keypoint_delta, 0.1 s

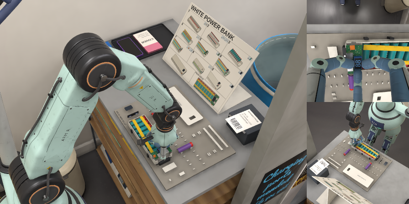R 31 1008 674, -4 100 6, 0 -6 100, 15, tips 0 -17 133, 14 9 133, -12 7 132. Base. Camera 1062, 0 74 67, 100 0 0

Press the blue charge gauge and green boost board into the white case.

R515497502501499511507502481t500507495i491492493m506497496 B500500500
